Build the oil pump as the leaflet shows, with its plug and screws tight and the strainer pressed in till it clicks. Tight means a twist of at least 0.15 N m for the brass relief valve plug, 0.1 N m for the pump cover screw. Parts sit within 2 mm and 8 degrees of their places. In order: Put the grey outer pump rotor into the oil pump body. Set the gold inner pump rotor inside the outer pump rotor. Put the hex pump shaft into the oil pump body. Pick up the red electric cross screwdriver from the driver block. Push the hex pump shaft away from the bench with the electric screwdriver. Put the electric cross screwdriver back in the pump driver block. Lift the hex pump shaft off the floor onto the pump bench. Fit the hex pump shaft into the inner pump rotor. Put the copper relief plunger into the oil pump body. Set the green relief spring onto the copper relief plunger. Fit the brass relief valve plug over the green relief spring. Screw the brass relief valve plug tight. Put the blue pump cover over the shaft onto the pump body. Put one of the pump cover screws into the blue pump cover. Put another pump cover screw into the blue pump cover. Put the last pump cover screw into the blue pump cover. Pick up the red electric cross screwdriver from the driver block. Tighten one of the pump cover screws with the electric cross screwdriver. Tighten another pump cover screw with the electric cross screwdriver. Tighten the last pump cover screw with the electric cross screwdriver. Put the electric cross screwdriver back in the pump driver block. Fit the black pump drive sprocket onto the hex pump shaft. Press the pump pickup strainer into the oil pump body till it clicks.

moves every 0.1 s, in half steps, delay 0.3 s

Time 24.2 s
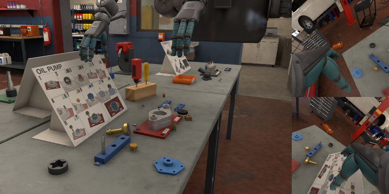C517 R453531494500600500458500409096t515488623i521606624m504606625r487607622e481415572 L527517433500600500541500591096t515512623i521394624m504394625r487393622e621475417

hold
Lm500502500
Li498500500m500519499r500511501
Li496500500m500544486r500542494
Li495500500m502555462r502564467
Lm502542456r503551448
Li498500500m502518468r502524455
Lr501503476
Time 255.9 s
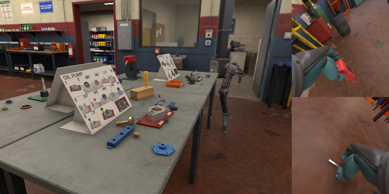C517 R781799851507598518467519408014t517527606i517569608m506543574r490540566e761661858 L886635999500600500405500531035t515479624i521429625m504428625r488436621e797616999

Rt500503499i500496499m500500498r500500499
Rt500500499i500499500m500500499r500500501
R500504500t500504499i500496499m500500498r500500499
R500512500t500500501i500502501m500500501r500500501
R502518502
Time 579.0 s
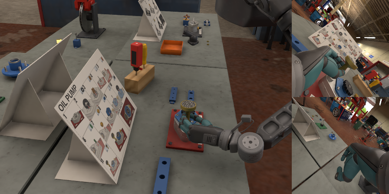C532 R480574639500600500402500482013t517527607i517567608m506543574r490541566e566572690 L537642439467507594594503533010t516467624i524441625m507442625r490456556e645601441

L500510500e494516515
L500510500e495516513
L500512498e495516513
L498510500e493514513
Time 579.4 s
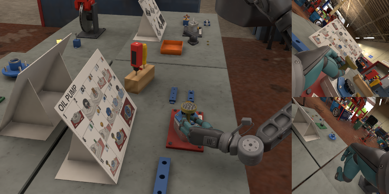C532 R480574639500600500402500482013t517527607i517567608m506543574r490541566e566572690 L538644439467507594594504533010t516467624i524441625m507442625r490456556e644605444

L500510500e493512513
Le496508509
hold
hold
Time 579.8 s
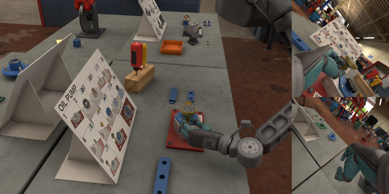C532 R480574639500600500402500482013t517527607i517567608m506543574r490541566e566572690 L538646439467507594594504533010t516467624i524441625m507442625r490456556e643608446

Lt502477491i498509496m498513493
L500500498t504466484i497515494m498518490r500501501
L500502498t504464482i497516493m499519489
L500504498t504464482i497517493
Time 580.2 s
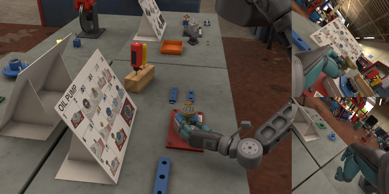C532 R480574639500600500402500482013t517527607i517567608m506543574r490541566e566572690 L538647439467507594594504533010t515467624i524441625m507442625r490456556e642609448

L500506498t504464482m499520489r500500499
L500508498
L500510498m502518490
L500512498
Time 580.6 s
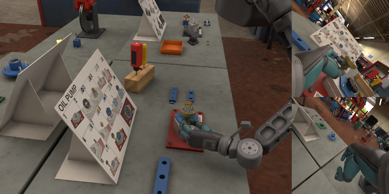C532 R480574639500600500402500482013t517527607i517567608m506543574r490541566e566572690 L538647439467507594594505533009t515466624i524441625m502443625r490457557e642609448

L500514498
L502514500
L502516500
L502516500t499464481m497519489
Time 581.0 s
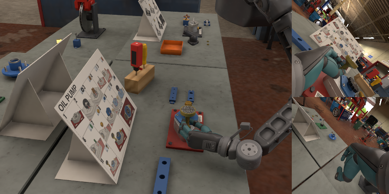C532 R480574639500600500402500482013t517527607i517567608m506543574r490541566e566572690 L538648439467506594594505532009t518466624i524441625m508443625r490457556e641610448

L502518500
L502520500
L504522501t500463481m500517491
L504524501
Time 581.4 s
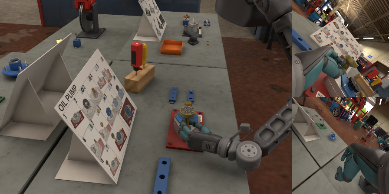C532 R479574638500600500402500482013t517527607i517567608m506543574r490541566e566572690 L537648439467506594594505532009t520466624i524441625m506443625r490457556e640610448

L502526500
L502524500
L501500502500500498500
hold
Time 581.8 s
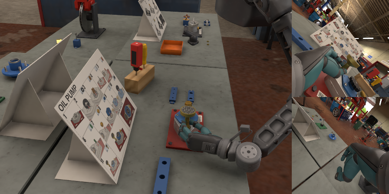C532 R479574638500600500402500482013t517527607i517567608m506543574r490541566e566572690 L537649438467506594594506532008t523467624i524442625m507444624r490457556e640611448

L501500502499500498500
hold
L501502502500500498500
hold
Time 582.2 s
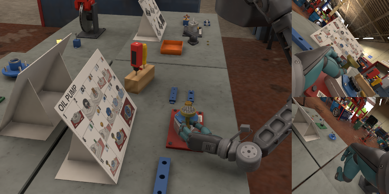C532 R480574638500600500402500482013t517527607i517567608m506543574r490541566e566572690 L537649438467506594594506533008t523467624i523443624m507445624r490457556e640611448

L501502502500500498500
L501500502t499462481i497516493
L501498502500500498500
L501496502
L501494502
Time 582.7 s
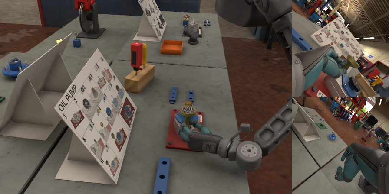C532 R479574638500600500402500482013t517527607i517567608m506543574r490541566e566572690 L538649439467507594594505533008t522467624i523442624m507444624r490457556e641610449

L500492502
L500490502
L500500500500500500500
hold
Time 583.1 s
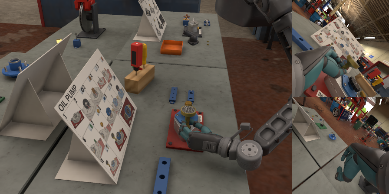C532 R479574638500600500402500482013t517527607i517567608m506543574r490541566e566572690 L538649439466508594594505533008t521467624i522442624m507444624r490457556e641610449

Lt502462481
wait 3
L500500502502502499500t500472488i499512495m498512494
Lt500492498i500503499m499504499
Lt500501500i500499500m501499500
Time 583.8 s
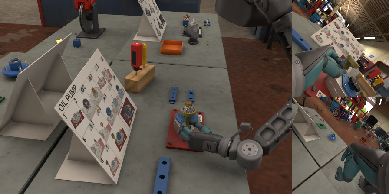C532 R480574639500600500402500482013t517527607i517567608m506543574r490541566e566572690 L538649439466508594594505534008t522467624i522442624m507444624r490457556e641610449

Lt500503500i500496500m501497500
L501500502t500505499i500494500m501494500r500500501
Lt496510499i500486500m500486500r500502505
Lt495508500i501491501m500485501r500501505
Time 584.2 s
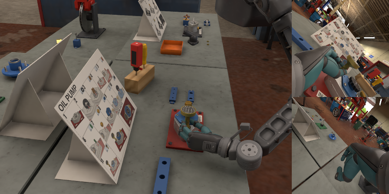C532 R479574638500600500402500482013t517527607i517567608m506543574r490541566e566572690 L538649438467508594594505533011t522468625i522442625m506444624r490457556e641610448

Lt495504500m500492501r500501505
Lm500499501r500501505
Lt498499500r500501505
L500500498i501500500
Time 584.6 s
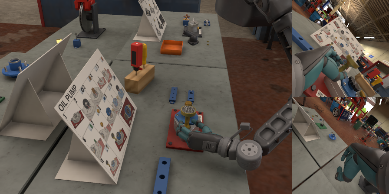C532 R480574639500600500402500482013t517527607i517567608m506543574r490541566e566572690 L538649439467507594594504533033t518478624i523429625m507429625r490459560e641610448

L505498487
L508496475
L514494460
L517492451
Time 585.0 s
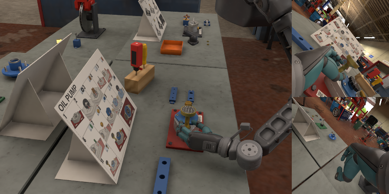C532 R480574639500600500402500482013t517527607i517567608m506543574r490541566e566572690 L538649439467507594594504533032t516477624i523430625m507429625r490460565e641610448

L520488445
L519478447e490500491
L517452455
L513426464
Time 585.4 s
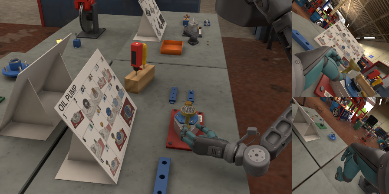C532 R480574639500600500402500482013t517527607i517567608m506543574r490541566e566572690 L541647430467507594594504533032t515477624i524430625m507430625r490460566e640609446

L512406470
L510404469
L508412475e518484494
L508424477e511492499
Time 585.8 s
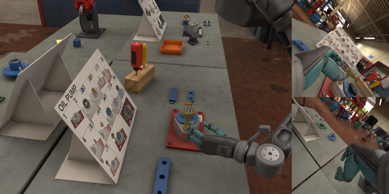C532 R480574639500600500402500482013t517527607i517567608m506543574r490541566e566572690 L544636422467508594594504533032t515477624i524430625m507430625r490460566e641607444

L506444483e507492498
L505460489
L501480494
hold
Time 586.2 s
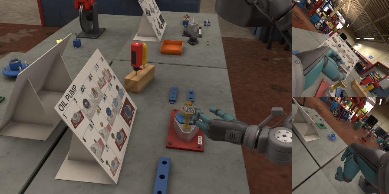C532 R480574639500600500402500482013t517527607i517567608m506543574r490541566e566572690 L546620416467508594594504533032t515477624i524430625m507430625r490460566e645603442

hold
hold
hold
hold
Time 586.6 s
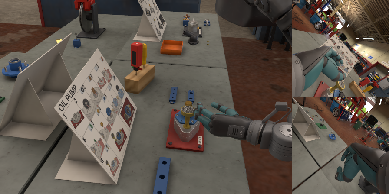C532 R480574639500600500402500482013t517527607i517567608m506543574r490541566e566572690 L546616415467508594594504533032t515477624i524430625m507430625r490460566e646601441

hold
hold
hold
hold
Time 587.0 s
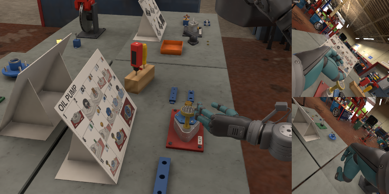C532 R480574639500600500402500482013t517527607i517567608m506543574r490541566e566572690 L546616415467508594594504533032t515477624i524430625m507430625r490460566e646601441

hold
hold
